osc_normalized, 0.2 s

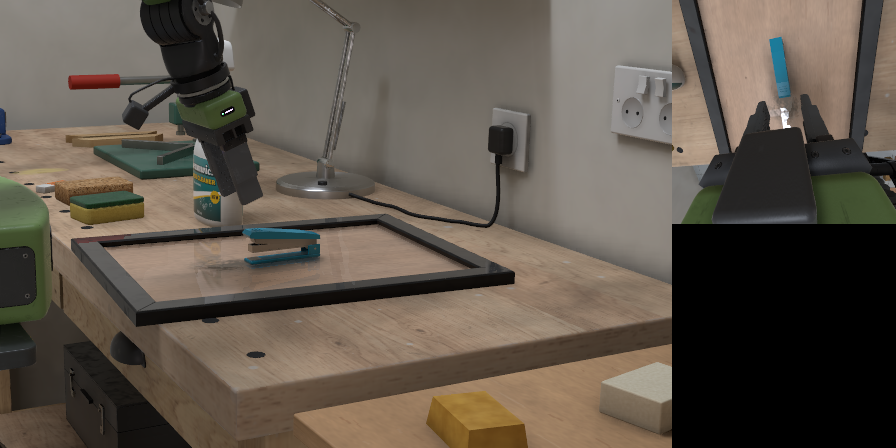R 437 268 107, 35 2 -94, 4 -100 -1, 46. Camera -90 -973 369, 46 86 -22, 88 -47 2

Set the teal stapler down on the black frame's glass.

[-0.061, -0.001, 0.158, 0.000, 0.000, 0.000, 0.02]
